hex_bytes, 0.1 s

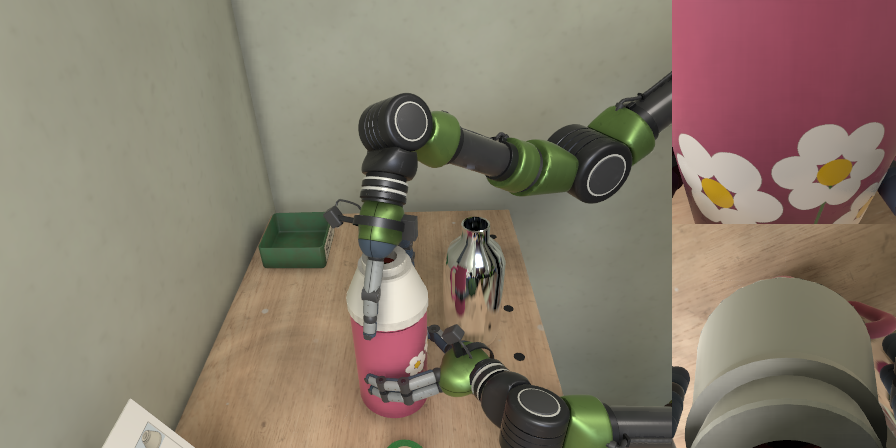R 20 472 541, 0 100 1, 39 0 92, 126, tips 0 -75 145, 12 74 146, -12 74 146. L 22 607 543, -86 18 47, 48 0 88, 104, tips 0 59 146, 12 -62 146, -12 -62 146. Camera 686, -6 54 84, 99 11 0

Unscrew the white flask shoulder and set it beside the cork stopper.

80A7FD8017FF8099D80008008008008008008008008008007FE7FB7FC95E7FB7BF4B8800800800800800800800800800
